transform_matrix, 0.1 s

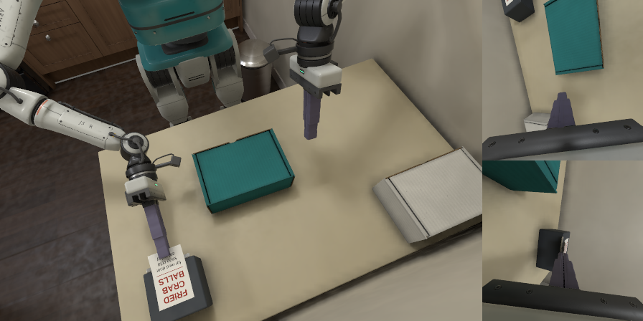R 678 -209 886, 97 1 -25, 25 0 97, 0. L 551 198 962, 42 -6 -90, -90 2 -43, 0. Camera 806 -37 1471, -43 10 -90, 33 94 -5
right matrix: -0.006 0.245 0.969 0.678 1.000 0.002 0.006 -0.209 0.000 0.969 -0.245 0.886; gripper: 0.000
left matrix: -0.043 -0.904 0.425 0.551 -0.998 0.018 -0.061 0.198 0.047 -0.426 -0.903 0.962; gripper: 0.000

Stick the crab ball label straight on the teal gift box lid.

right matrix: -0.007 0.246 0.969 0.667 1.000 0.002 0.007 -0.208 0.000 0.969 -0.246 0.926
left matrix: -0.043 -0.904 0.425 0.551 -0.998 0.019 -0.061 0.198 0.047 -0.427 -0.903 0.962
